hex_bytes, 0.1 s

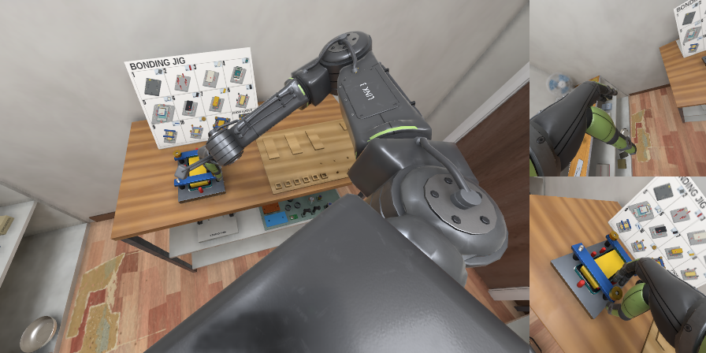R -162 506 356, 0 100 0, -61 0 79, 41, tips 15 19 124, 24 74 125, 6 75 125, -10 40 66, -22 39 60. L -523 103 14, 0 100 0, 60 0 -80, 96, tips 15 12 123, 21 -106 124, 4 -106 125, -13 -107 122, -28 -104 102. Base. Head -37 56. Camera 579, 0 83 56, 100 0 0

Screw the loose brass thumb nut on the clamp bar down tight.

7F17FF80C8008008009977FD81A8007FF7F28007FD7E27F98008008008008008007FB7FF802800800800000800800800800800800800800800800800800800800800800800800800800
